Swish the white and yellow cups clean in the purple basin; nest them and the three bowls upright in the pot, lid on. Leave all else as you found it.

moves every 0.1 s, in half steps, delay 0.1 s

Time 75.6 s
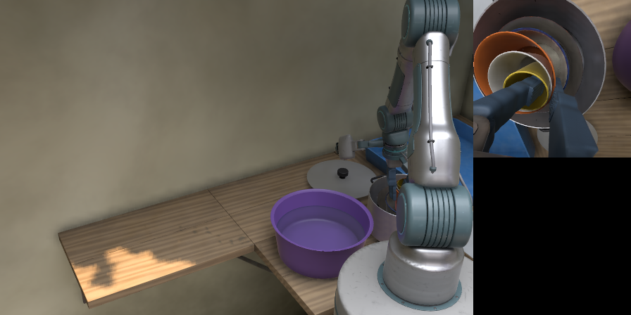C532 R611751605514599498401514503012e599604557

R501536498
R501528498
R498522499
R499514497
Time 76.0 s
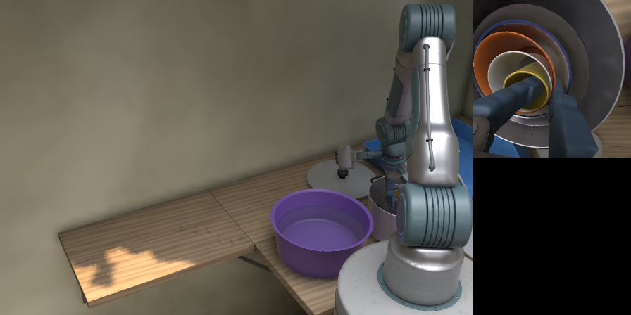C532 R612759605514599498401514503012e600610563

R499506497
hold
hold
hold
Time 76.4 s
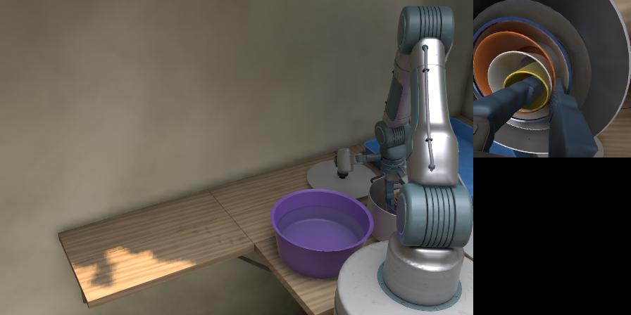C532 R611761605514599498401514503012e600611564

hold
hold
hold
R501498498500500500516
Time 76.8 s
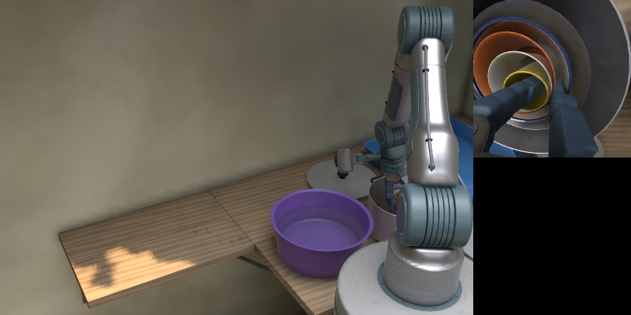C532 R611761605514599498401514503012e600611564

hold
hold
hold
hold
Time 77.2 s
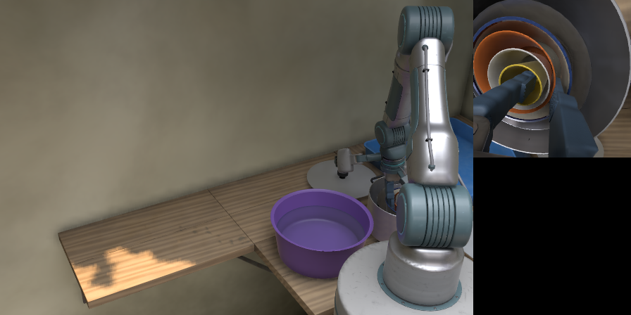C532 R612761605514599498401514503028e600611564

R498486499
R496468500
R492454498
R492448498
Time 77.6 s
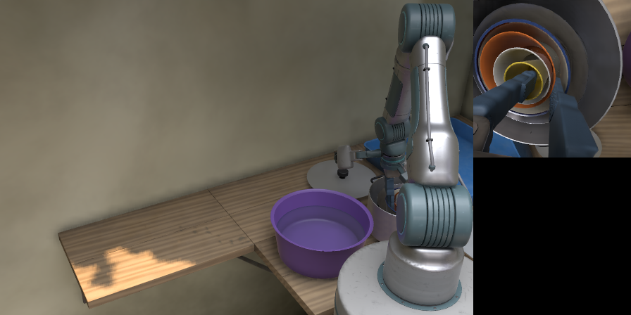C532 R611757605514599498401514503028e599609562

R493440500
R491432504
R487430511
R485432519
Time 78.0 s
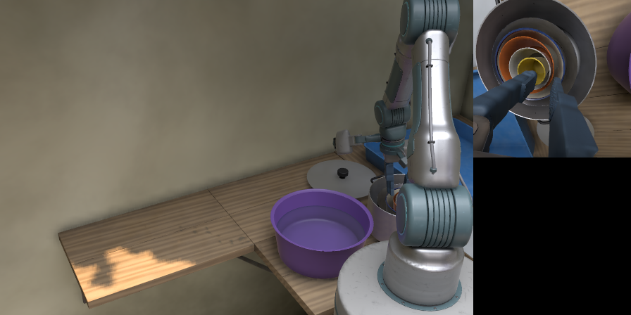C532 R609744606514599499401514503028e598602555

R485442522
R487452523
R491470516
hold
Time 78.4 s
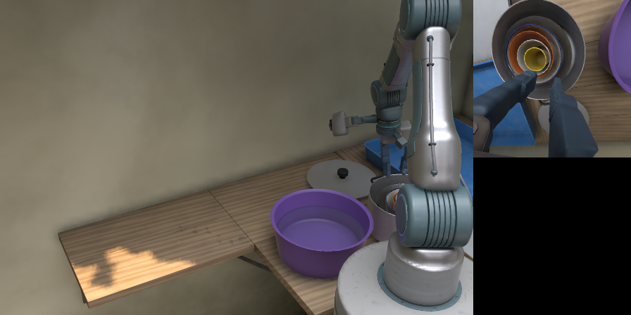C532 R606733611514599498401514503028e596597549

hold
hold
hold
hold
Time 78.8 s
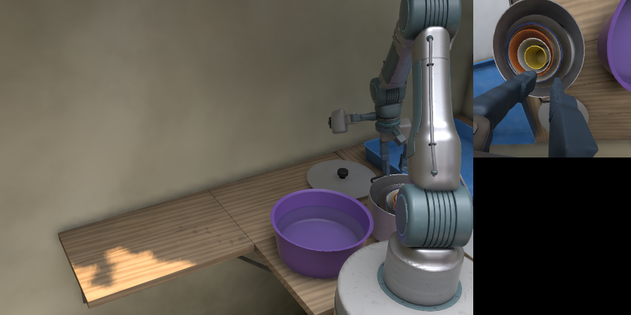C532 R606732611514599498401514503028e596597549

hold
R502498497
hold
hold
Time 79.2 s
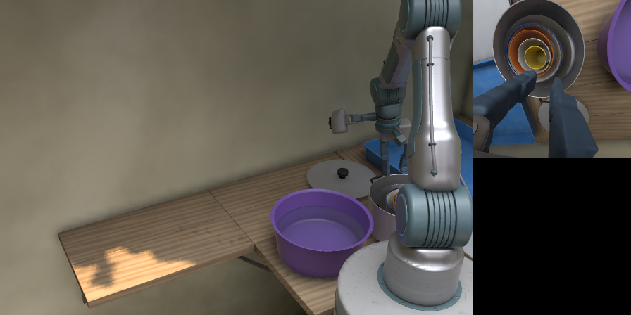C532 R606732611514599498401514503028e596597549

R489504519499496502524
R477510544498492503500
R463518569499484506500
R456522581499476511500
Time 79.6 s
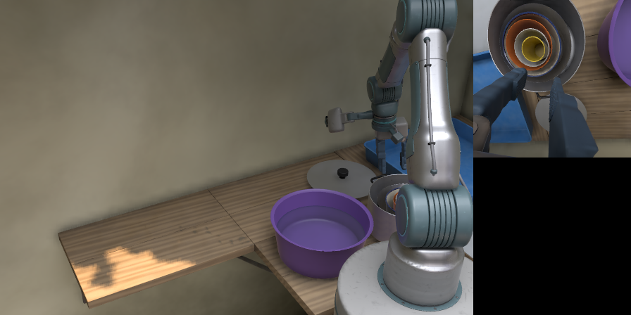C532 R603734617513599498401513499052e595600552

R454522584499470513500
R455522587498468515500
R455522587498466515500
R454522584498466515500
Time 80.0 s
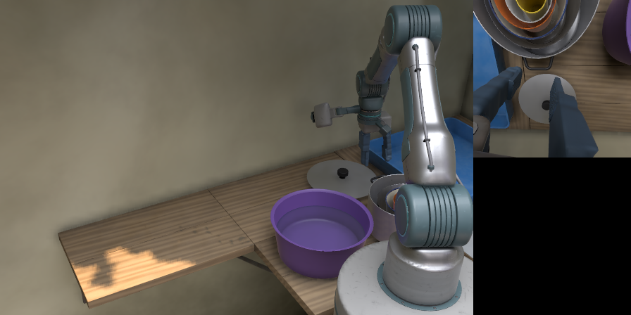C532 R593739636504600497403504477052e593611564

R454524584499468513500
R455526583499468513500
R460530574499472513500
R466530563500478512500
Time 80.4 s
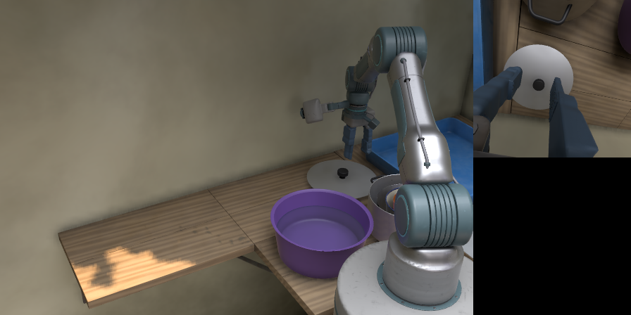C532 R584745654496600495411494454052e591626575

R474528545500484507500
R482526527501488505500
R491516511
hold
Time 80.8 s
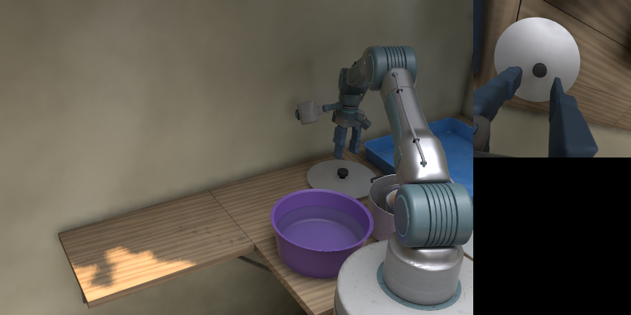C532 R578752662491599493417489445052e589641582

hold
hold
hold
hold
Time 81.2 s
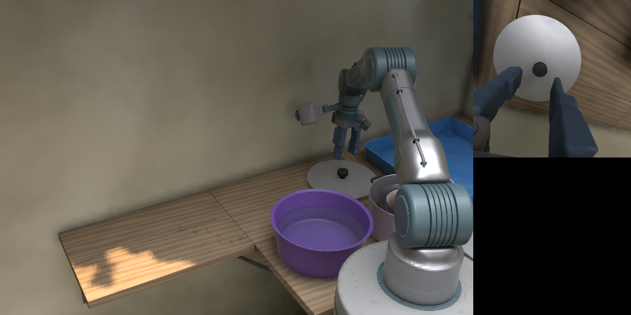C532 R578752663491599494417489445052e589642583

R504520498
R505544499
R504560498
R501556498
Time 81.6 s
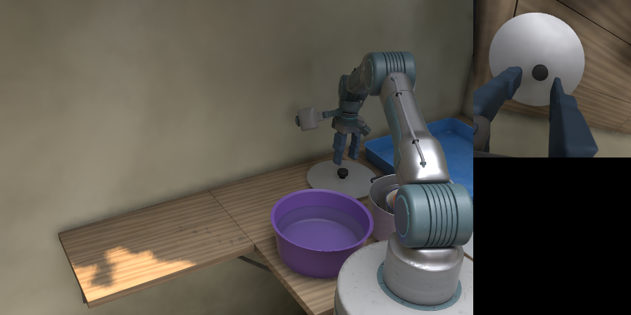C532 R579758663491599494417489445052e589645584

R500550496
R501542498
R503532499
R504522500
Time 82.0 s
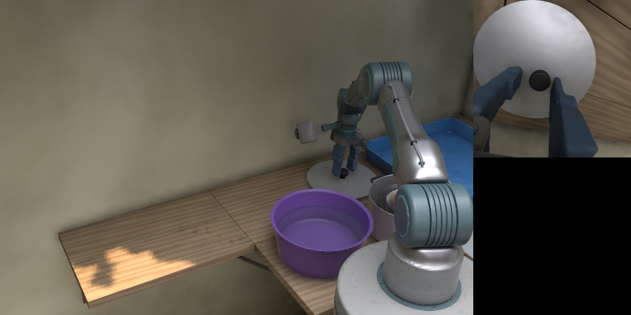C532 R579769663491599494417489445052e589652586

R504508500
hold
hold
hold
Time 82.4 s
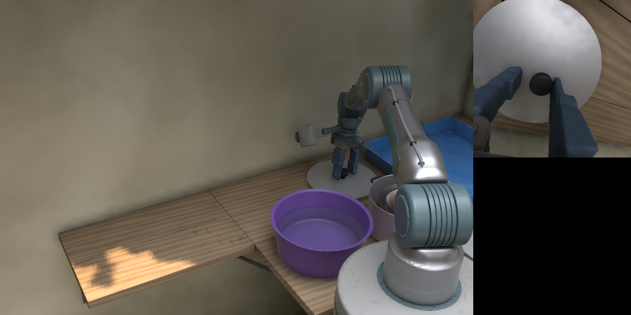C532 R579771663491599494417489445052e590655587

hold
R500498496500500500460
R500498496500500500460
R501496498500500500460
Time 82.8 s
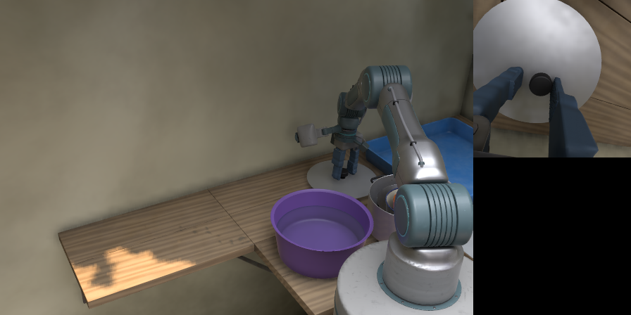C532 R579771663491599494417489445043e590655587

R501496498500500500466
R501492498
R502472497
R502446497
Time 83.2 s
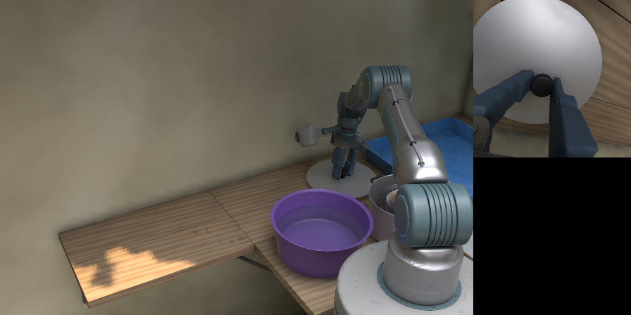C532 R579771663491599494417489445033e590655587

R504416493
R506394490
R510386483
R517390470
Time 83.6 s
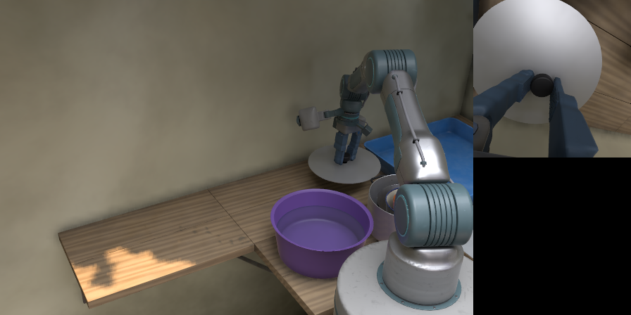C532 R580753662491599494417490445033e590643583

R529400454
R537414438
R548444419
R554472406
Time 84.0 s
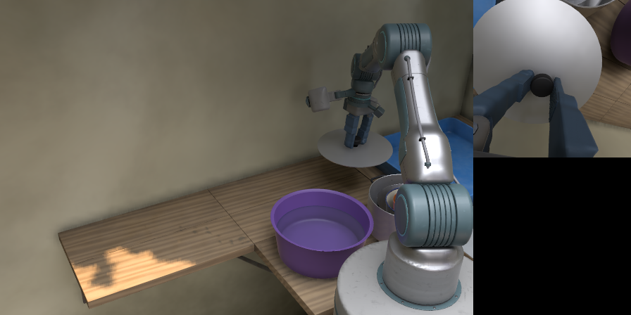C532 R586734652491599495417490445033e593624574

R558490402
R558496402
R559500400
R558500399
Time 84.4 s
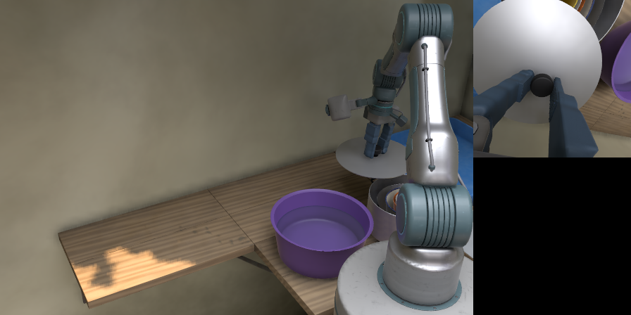C532 R598733632491599494417489445033e599609563

R558500399
R556502403
R552506410
R545512422
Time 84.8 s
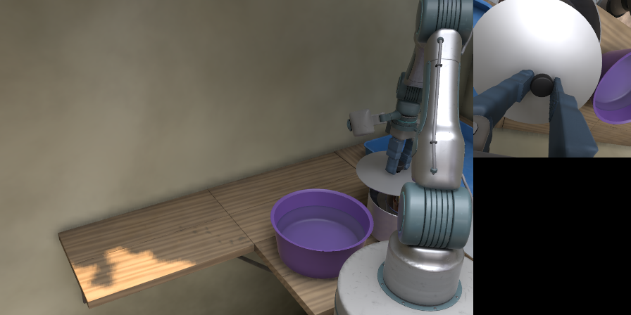C532 R610734611491599494417489445033e605600552

R533520443
R521522464
R510516483
R503504495501500498500
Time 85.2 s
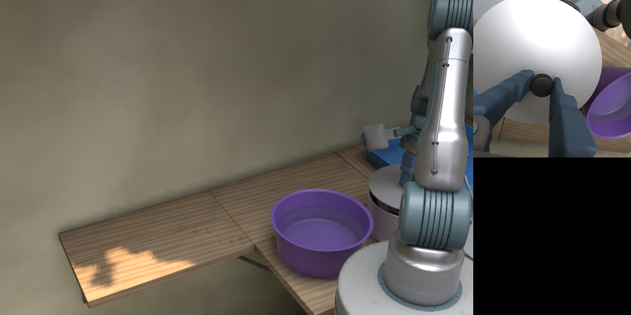C532 R616738601491599494417489445033e609598548

hold
hold
hold
hold
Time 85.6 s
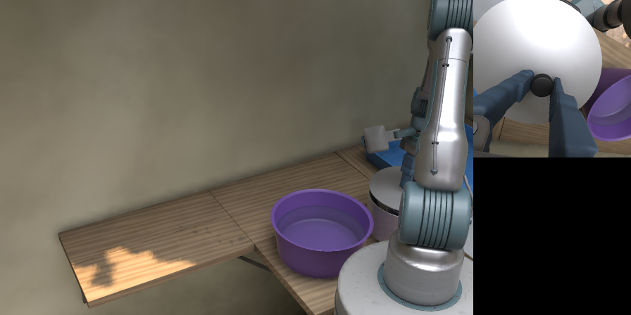C532 R616739600492599494417490445033e609598549

R498496499
hold
hold
hold
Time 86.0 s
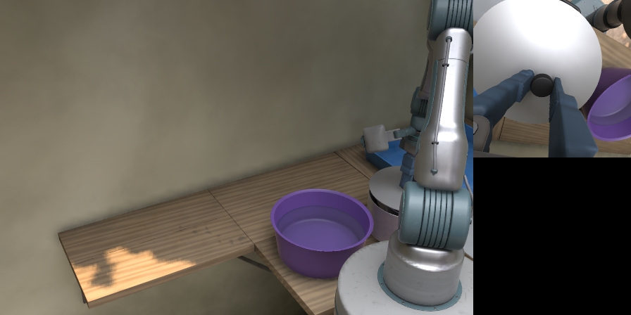C532 R616738601492599494417490445033e609598549

R498500499
R498504499499500502500
R498506499
R500508500497500501500
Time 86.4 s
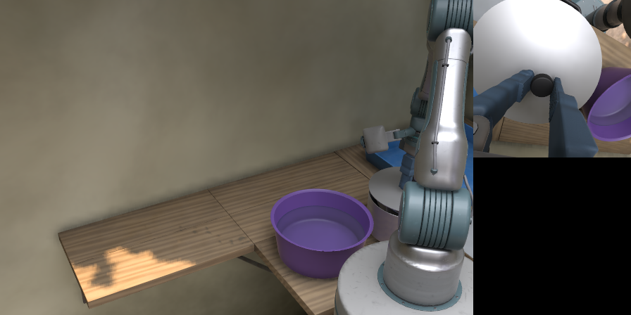C532 R616739601491599494417489445033e609599549

R500508500497500501500
R499508497
R499506497
R499508497
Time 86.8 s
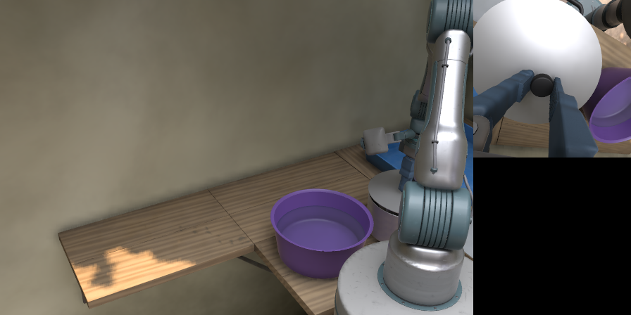C532 R616742601490599492417487445033e610600551

R499508497
R501508498
R501508498
R500508500
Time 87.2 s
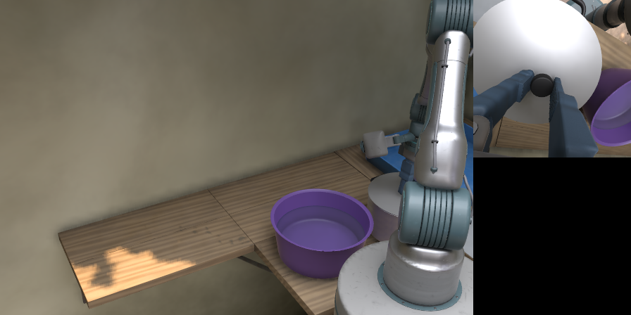C532 R616744601490599492417487445033e610602553

R498506499
R499496497
hold
hold
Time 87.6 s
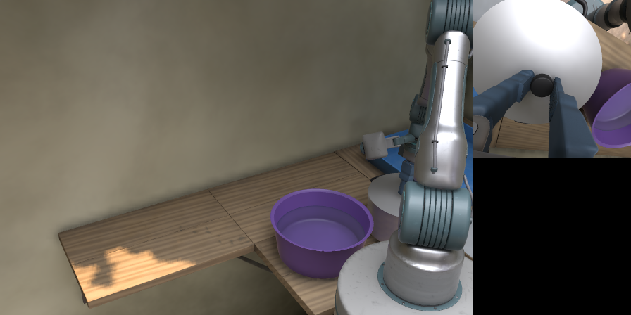C532 R616745601490599492417488445033e610602553

hold
hold
hold
hold
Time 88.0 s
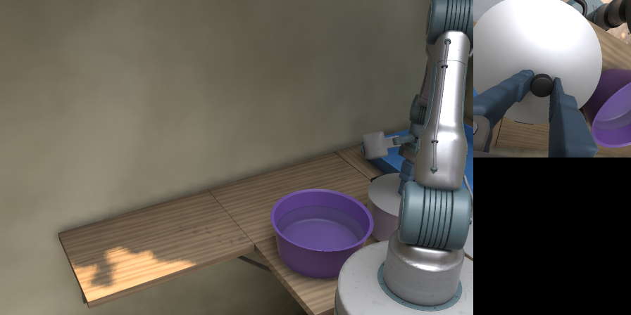C532 R616745601490599492417488445033e610602553

hold
R498498499499500502514
hold
hold
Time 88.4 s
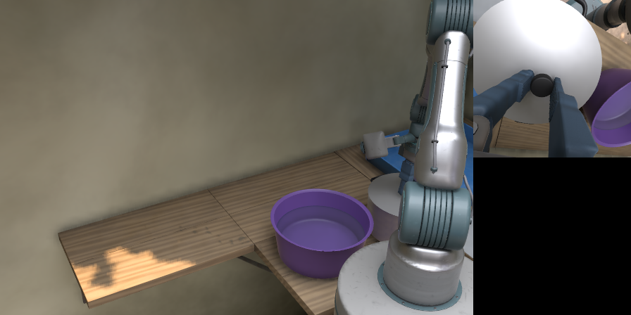C532 R616745601490599492417487445038e610602553

hold
R499494497
R496474495
R494446494
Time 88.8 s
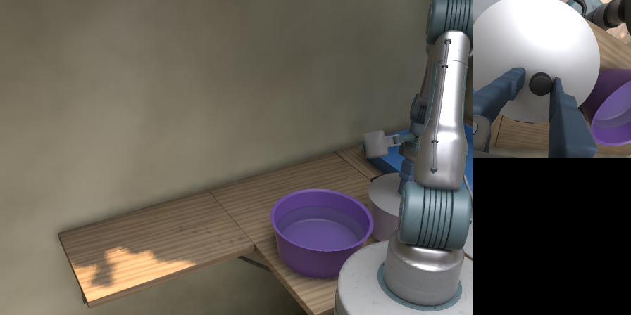C532 R616744601490599492417487445047e610602553

R496416495
R498402496
R498404499
R500418500
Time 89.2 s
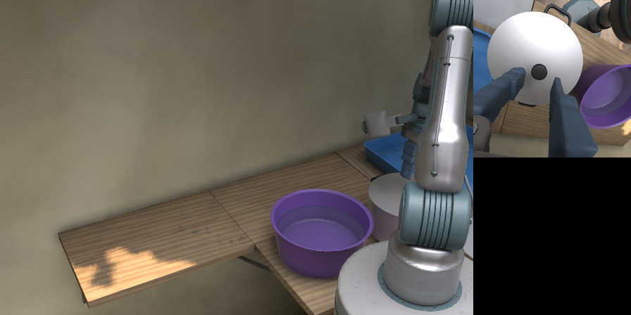C532 R615726600490599492417487445047e608594543

R500436500
R501456498
R499478497
hold
